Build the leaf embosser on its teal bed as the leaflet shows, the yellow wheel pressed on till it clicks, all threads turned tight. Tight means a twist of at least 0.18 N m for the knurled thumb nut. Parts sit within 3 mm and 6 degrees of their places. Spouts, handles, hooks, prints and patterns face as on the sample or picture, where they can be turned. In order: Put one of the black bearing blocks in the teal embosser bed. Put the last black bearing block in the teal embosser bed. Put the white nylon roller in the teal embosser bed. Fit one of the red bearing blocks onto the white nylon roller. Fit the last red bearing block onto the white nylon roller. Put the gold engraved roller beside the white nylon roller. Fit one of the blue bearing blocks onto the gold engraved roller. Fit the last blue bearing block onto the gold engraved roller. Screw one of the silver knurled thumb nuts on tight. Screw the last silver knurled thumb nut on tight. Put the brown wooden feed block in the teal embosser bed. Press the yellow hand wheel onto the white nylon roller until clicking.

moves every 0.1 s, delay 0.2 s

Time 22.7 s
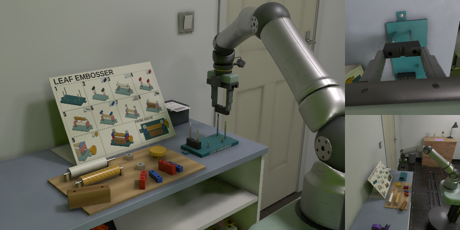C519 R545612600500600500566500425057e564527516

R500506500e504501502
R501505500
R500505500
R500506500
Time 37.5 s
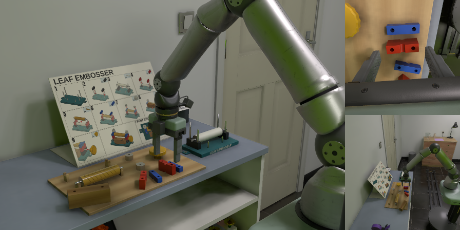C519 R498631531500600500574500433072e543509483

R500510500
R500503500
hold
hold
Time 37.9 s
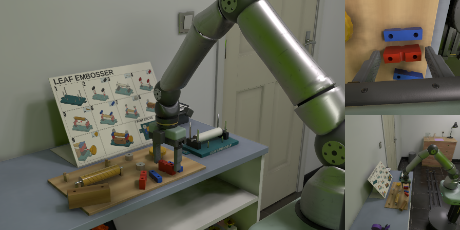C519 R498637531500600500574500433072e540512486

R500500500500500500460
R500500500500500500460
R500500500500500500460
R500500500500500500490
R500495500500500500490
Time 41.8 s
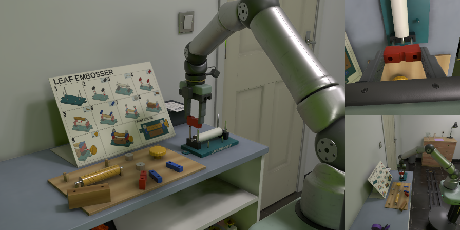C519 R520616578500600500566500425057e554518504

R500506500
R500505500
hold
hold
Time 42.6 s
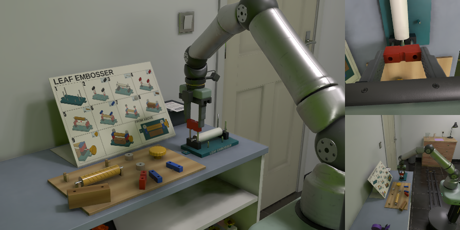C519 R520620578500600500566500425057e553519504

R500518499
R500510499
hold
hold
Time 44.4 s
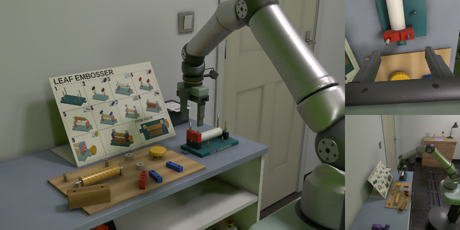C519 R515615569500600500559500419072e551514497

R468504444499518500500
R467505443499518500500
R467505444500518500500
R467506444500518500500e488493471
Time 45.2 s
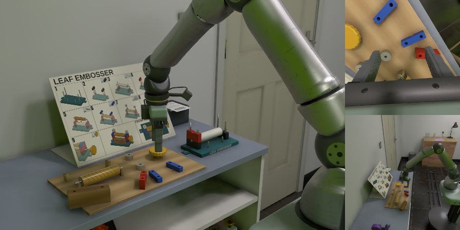C519 R489618523500600500512500401072e541505473

R488520479499507500500
R495519491
R499513498
R500506500
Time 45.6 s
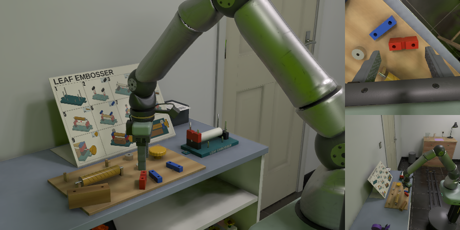C519 R481626510500600500497500400072e534507466

hold
hold
hold
R499508500
R499517500
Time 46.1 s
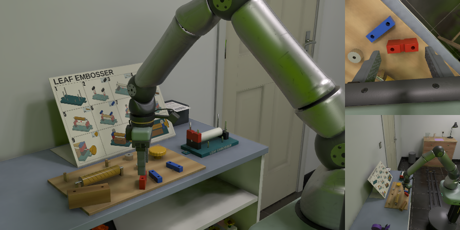C519 R481628510500600500498500400072e532509467

R499520500
R500518500
R500511500
hold
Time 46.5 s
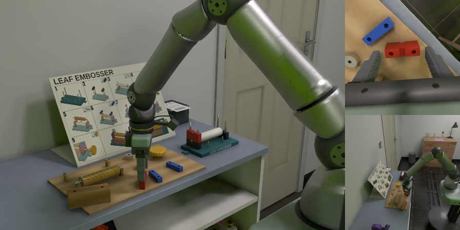C519 R481634510500600500498500400072e530512468

hold
R500499501501500500460
R500500501501500500460
R500500500500500500460
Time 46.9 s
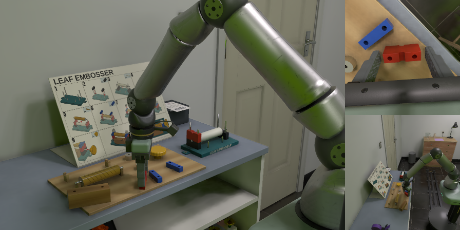C519 R481637510500600500498500400072e528513469

R500500500500500500490
R500499500500500500490
R500491500500500500490
R501481501
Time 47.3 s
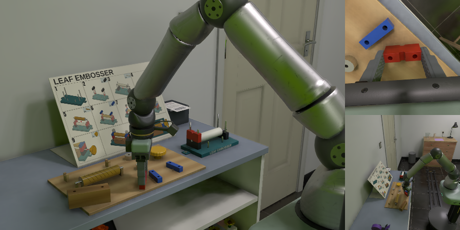C519 R481637510500600500498500400057e528513469

R506470508500498500500
R513464518499496500500
R523467531499493500500
R531474541500490500500
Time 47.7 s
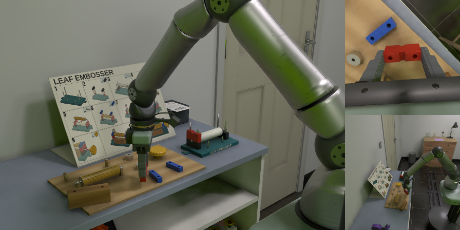C519 R482629512500600501499501400057e532509467

R535482547500489500500
R536487550500488500500
R537490552500488499500e518502527
R537490551500488499500
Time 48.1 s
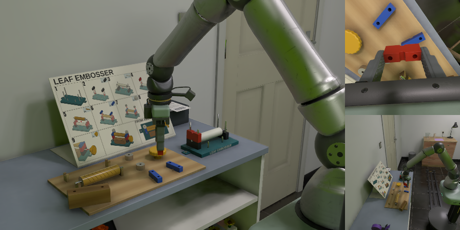C519 R494617529499600500513500401057e542505473

R537490551500488500500
R537490550500488500500
R537490551500488500500
R537489551501488500500
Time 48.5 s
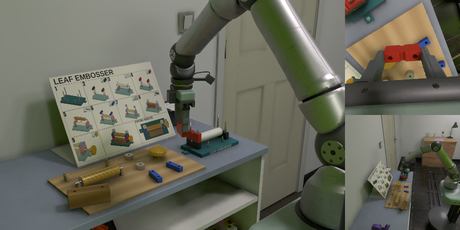C519 R511612552500600499531500405057e550506485

R537489551501488500500
R537489550500488500500
R535492548500489500500
R532494545500489500500
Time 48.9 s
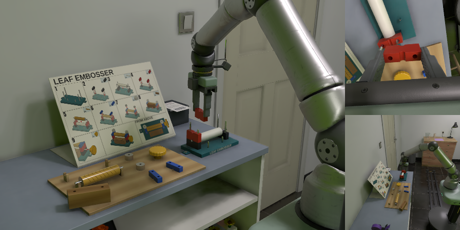C519 R529606578500600500550500414057e558514501

R528497539501491500500
R523502531501493500500
R515507520500495500500
R507511511500497500500
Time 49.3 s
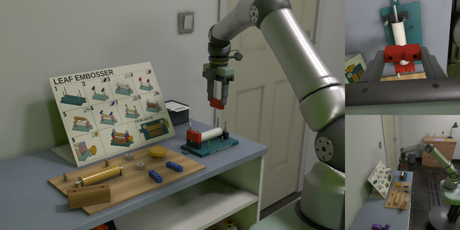C519 R542604595500600499562500422057e563521510

R502512504
R500511501
R500511500
R500510500
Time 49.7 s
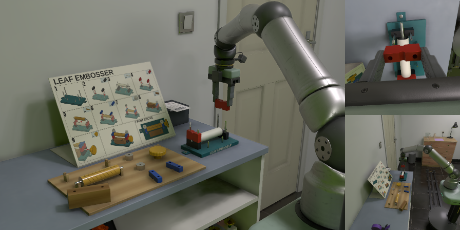C519 R546608601500600499566500425057e565527516

hold
hold
hold
R500501500
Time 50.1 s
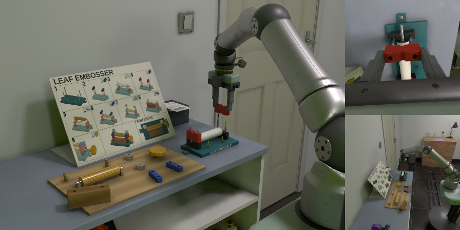C519 R546612601500600499566500425057e565528516

R500504500
R500505499
R500505500
R500505500
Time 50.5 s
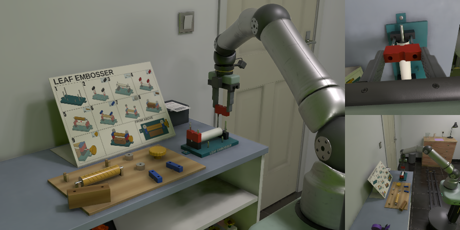C519 R546613601500600499566500425057e565528516

R500505500
R500505500
R500505500
R500506500
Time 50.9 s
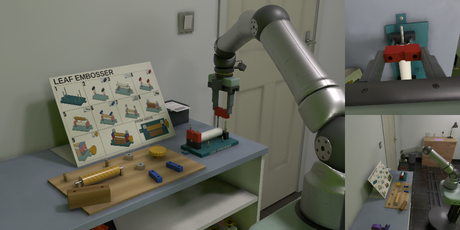C519 R546616601500600500566500425057e565529517

R500505500
R500505500
R500505500
R500504500
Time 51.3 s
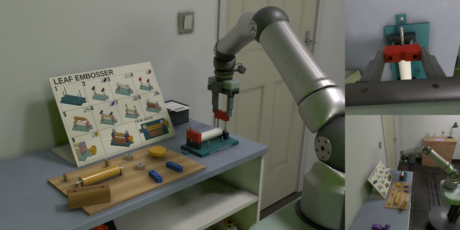C519 R546618601500600499566500425057e564530517

hold
hold
hold
R501510500
R501521500
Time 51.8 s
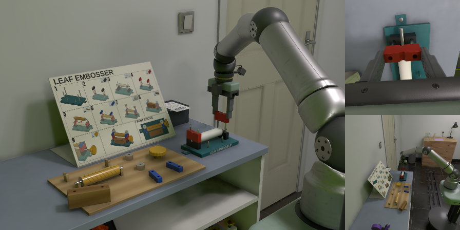C519 R546619601500600500566500425057e564530518

R500523501
R500518500
R500510500
hold
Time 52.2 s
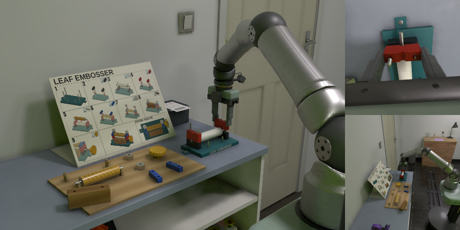C519 R546627601500600499566500425057e564533519

hold
R501500500500500500510
hold
R500500500
hold
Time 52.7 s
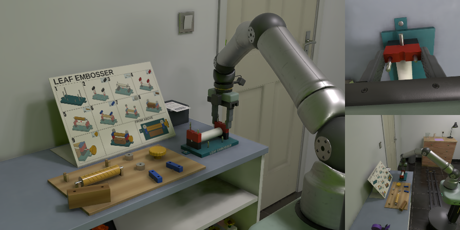C519 R546629601500600500566500425067e564534520

R500499500
R500491500
R500482500
R497473497
R492468494
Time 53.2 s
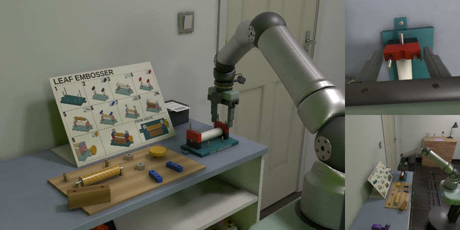C519 R547625601500600500566500425067e564532519

R480473482
R467483471
R458492463e485479477
R455498460
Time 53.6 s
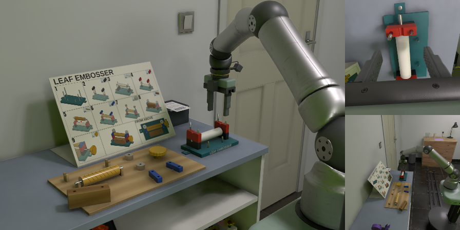C519 R540614595500600500566500425067e562526514

R454501459
R452502458
R452503458
R453503458
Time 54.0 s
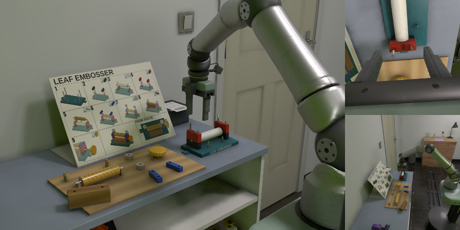C519 R520614577500600500566500425067e555518503

R453502458
R453502458
R453503458
R453503459
